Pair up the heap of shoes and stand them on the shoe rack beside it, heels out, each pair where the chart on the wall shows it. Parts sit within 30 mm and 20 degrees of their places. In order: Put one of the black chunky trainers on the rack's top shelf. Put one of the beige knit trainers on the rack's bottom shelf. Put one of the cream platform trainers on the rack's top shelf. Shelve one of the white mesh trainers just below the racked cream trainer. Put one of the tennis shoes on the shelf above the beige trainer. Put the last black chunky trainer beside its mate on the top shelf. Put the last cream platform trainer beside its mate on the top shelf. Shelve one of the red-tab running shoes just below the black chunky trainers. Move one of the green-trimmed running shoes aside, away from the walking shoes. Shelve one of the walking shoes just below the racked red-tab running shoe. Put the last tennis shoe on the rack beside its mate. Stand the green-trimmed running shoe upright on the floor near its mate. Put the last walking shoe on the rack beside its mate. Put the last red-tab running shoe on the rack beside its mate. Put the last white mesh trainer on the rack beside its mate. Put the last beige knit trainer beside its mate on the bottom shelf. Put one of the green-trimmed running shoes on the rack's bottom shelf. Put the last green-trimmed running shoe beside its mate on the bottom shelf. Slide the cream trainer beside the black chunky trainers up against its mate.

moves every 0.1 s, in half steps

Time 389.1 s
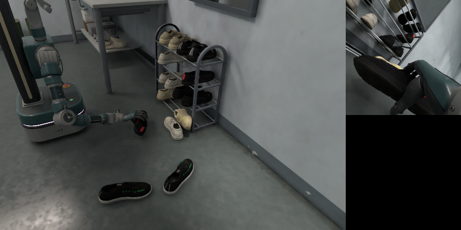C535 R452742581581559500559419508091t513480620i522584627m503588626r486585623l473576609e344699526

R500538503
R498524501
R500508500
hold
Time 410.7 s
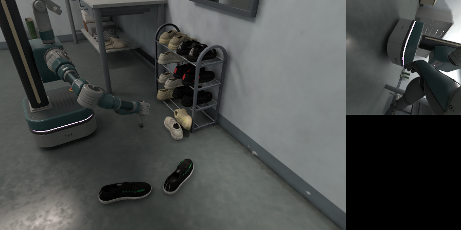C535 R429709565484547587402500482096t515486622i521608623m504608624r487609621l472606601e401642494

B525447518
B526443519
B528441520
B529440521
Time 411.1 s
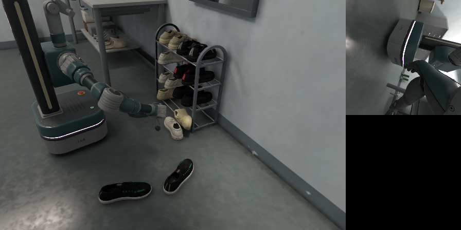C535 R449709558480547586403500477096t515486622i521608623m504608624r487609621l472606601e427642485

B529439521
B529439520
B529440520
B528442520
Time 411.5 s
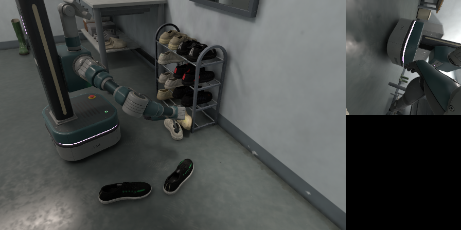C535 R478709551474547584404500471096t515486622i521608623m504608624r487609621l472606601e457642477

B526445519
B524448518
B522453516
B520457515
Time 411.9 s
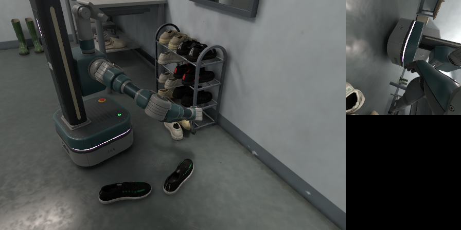C535 R499709547470547583406500466096t515486622i521608623m504608624r487609621l472606601e483642472

B518463513
B515469511
B511476508
B508482506
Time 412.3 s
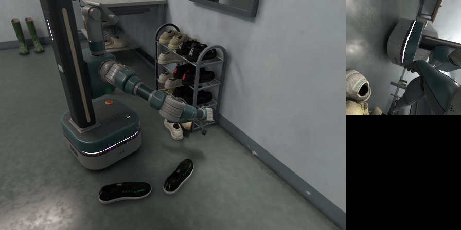C535 R511709546468547582407500463096t515486622i521608623m504608624r487609621l472606601e500642470

B505489503
hold
hold
hold
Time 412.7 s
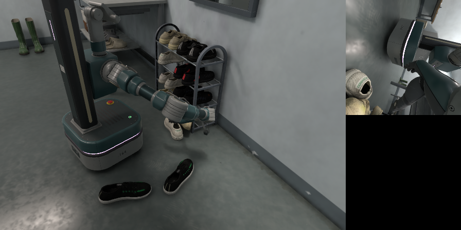C535 R513709545467547582407500463096t515486622i521608623m504608624r487609621l472606601e503642469

hold
R502532493
R504564489
R505582483
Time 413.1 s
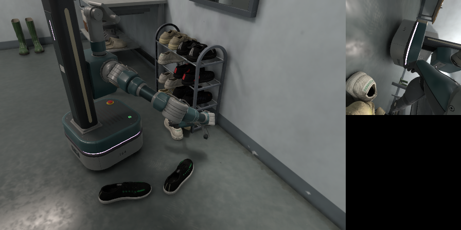C535 R514717544467547582407500463096t515486622i521608623m504608624r487609621l472606601e503645471

R506584482
R506586485
R505586493500500500500
R503578510
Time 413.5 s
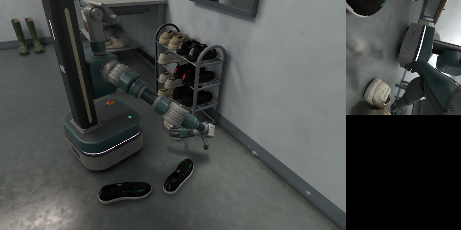C535 R515736541467546582407500463096t515486622i521608623m504608624r487609621l472606601e504656479

R502566524
R502538522
hold
R500498500499500498500
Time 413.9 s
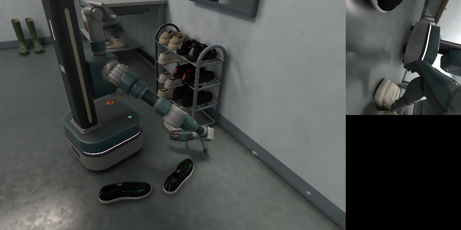C535 R516743545467546582407500463096t515486622i521608623m504608624r487609621l472606601e504664486

hold
hold
hold
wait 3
R501510527499502498500
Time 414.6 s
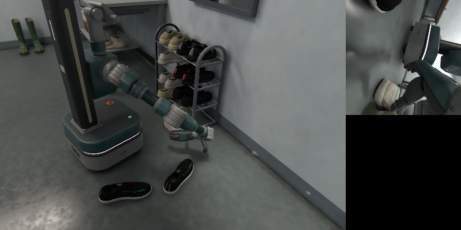C535 R516743545467547582407500463096t515486622i521608623m504608624r487609621l472606601e504664485

R503522552497504497500
R499526560497506497500
R498522548
R496518537
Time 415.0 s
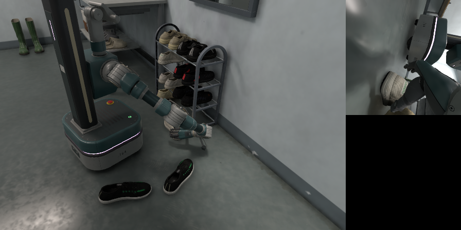C535 R516748556470549582406501465096t515486622i521608623m504608624r487609621l472606601e504668492

R495514529
R496512524
R495510522
R495510522
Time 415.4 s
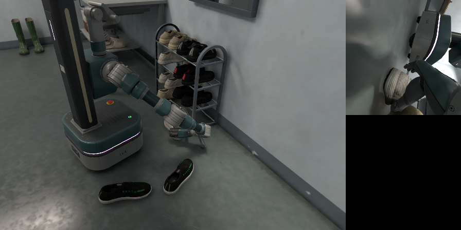C535 R515751561470549582406501465096t515486622i521608623m504608624r487609621l472606601e504671497

R495510522
R492512522
R492510519
R494506512
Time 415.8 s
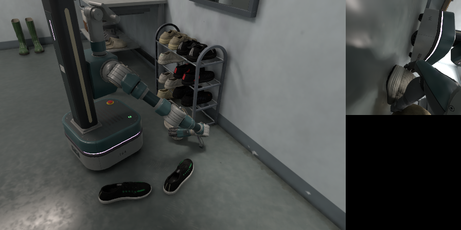C535 R514753566470548582406501466096t515486622i521608623m504608624r487609621l472606601e503674501

R498502504
hold
hold
Rt502513502i500494502m500492501r500493501l500495503
Rt504526504m500481502r500484503l500486507
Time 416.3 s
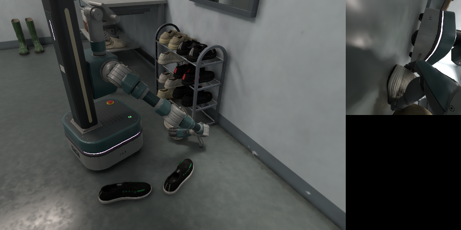C535 R514754566470549582406501466095t516493624i521605625m504603625r487604621l472603603e503674501

Rt504527503i500483504m500481501r499481503l497484507
Rt503522500i500484503m500483500r500481501l497487505
Rt502513499i500486502m500485500r500482500l499491502
Rt503519497i500482501m500484498r501485498l501492501
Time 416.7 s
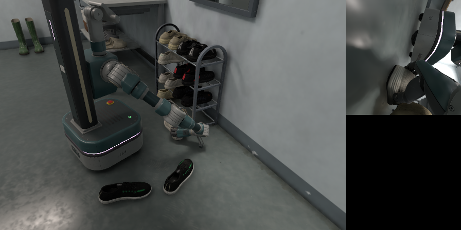C535 R514754566470549582406501465067t519507625i522591627m504587626r487584624l470585610e503674501

Rt503525497i500481501m500482497r501482498l502494501
Rt503527497i500481500m501482496r501482497l502494500
Ri500481500m501482496r501482497l501495500
Rl501496499
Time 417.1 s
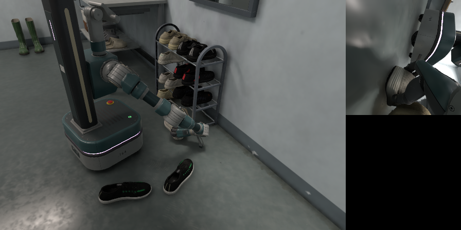C535 R513753566469549582407501464065t519504625i522586628m504582625r487579623l472578610e503674501

Rt502530497m501483496l501497499
hold
R504496502
R497480497
R488460492
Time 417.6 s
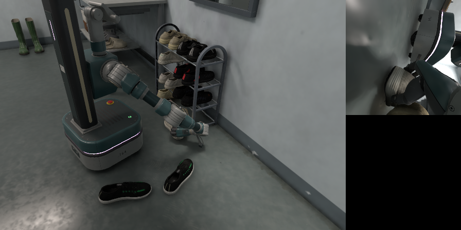C535 R512751565470549582407501465065t523502625i522584628m504580625r487576623l473575609e503673500

R479446486498504501500
R472442484e508450440
R468438482r501488497e505450442
R466436481t494532497r501487497
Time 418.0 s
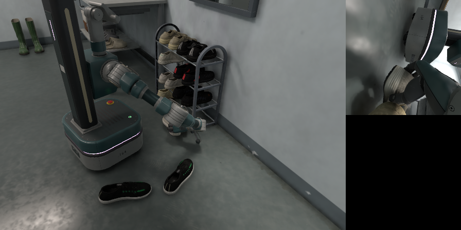C535 R506740562471550582406501466064t527502625i522584628m504579625r487573623l473575609e505663487

R460434479503500500500m500486496r501487496
R460436479r501486496
R472458484t493534498m501486496
Ri500488500
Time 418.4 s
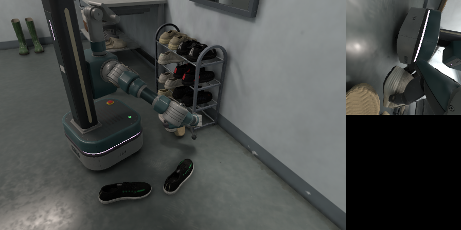C535 R500730558471550582406501466064t527500624i522582628m504577625r487571623l473575609e504653476

hold
hold
R500498500503500500500 B499500499
B493501489
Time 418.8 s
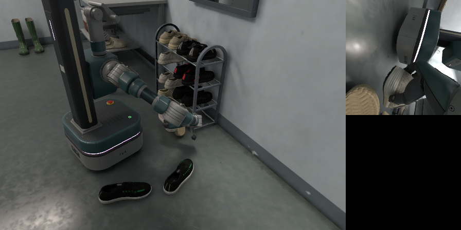C535 R499730558471549582406501466064t527500624i522582629m504577625r487571622l473575609e503654476

B482502472
B470503454
B461503442
B459504438
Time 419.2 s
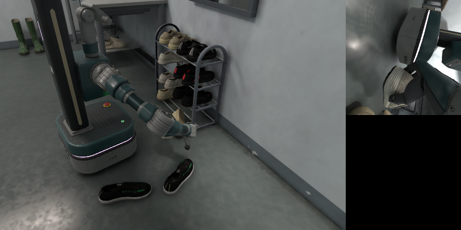C535 R491730535483549585402501479064t527500624i522582629m504577625r487571622l473575609e487653457

B462504442
B470503454
B482501472
hold
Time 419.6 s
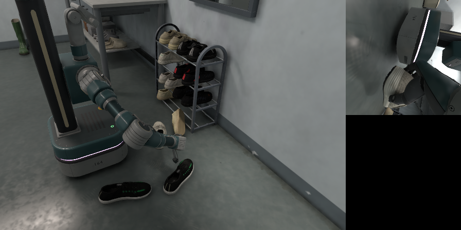C535 R481729517493549587400501491064t527500624i522582629m504577625r487571622l473575609e464654437

hold
hold
hold
hold
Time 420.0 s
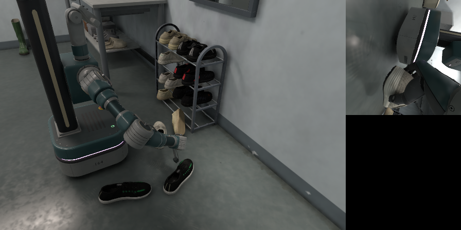C535 R482730518492549587400501491064t527500624i522582629m504577625r487571622l473575609e465654438

R493470516515518493500
R485442535527536489500
R474422557531544490500
R464418573529542497500
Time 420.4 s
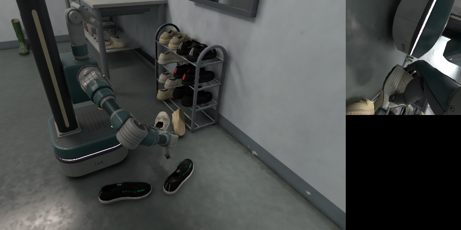C535 R479718527517534593401506515064t527500624i522582629m505577625r487571622l473575609e460647431

R455416585524538501500
R452418593519534505500
R450420597516528507500
R448424598515526509500
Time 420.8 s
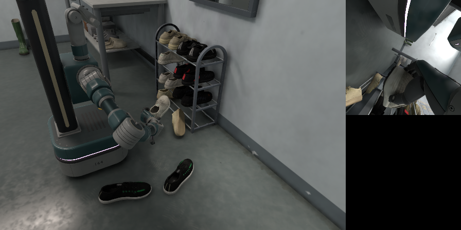C535 R470701547537524590408499538064t527500624i522582629m505577625r487571622l473575609e457645428

R447426600512524508500
R445428601508522509500
R447428602506520511500
R448430604503518510500
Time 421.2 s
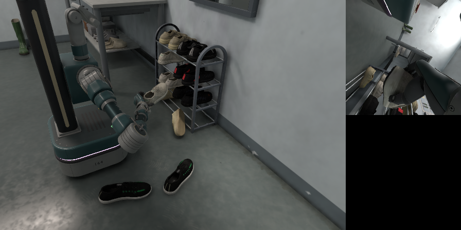C535 R461689565548523585414492551064t527500624i522582629m505577625r487571622l473575609e460656434

R446432605500518510500
R446432608500518510500e534600622
R446434608498518510500e528604652
R447436610493518508500e522594680
